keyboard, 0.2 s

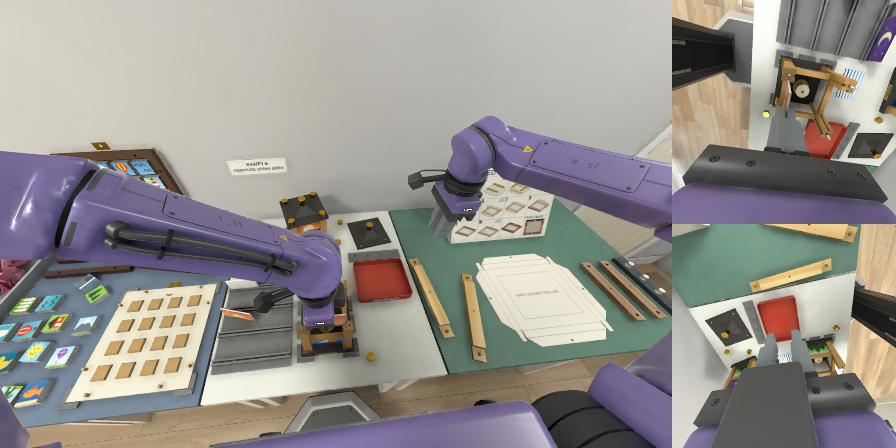R 242 399 350, 0 100 0, 9 0 -100, 22. L -31 476 172, 1 100 0, -10 0 100, 2. Base. Camera 701, 0 74 67, 100 0 0

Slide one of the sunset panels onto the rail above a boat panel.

L> f5 x1
